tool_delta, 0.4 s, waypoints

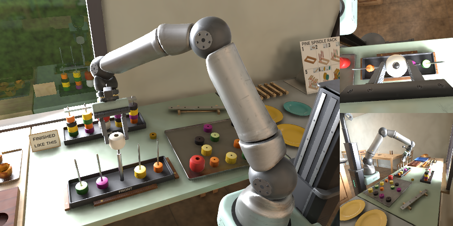R -166 520 670, 18 87 -47, -93 0 -37, 52. Base. Camera 718, 0 53 85, 100 -1 0

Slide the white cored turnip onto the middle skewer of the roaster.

R454500579500500500498
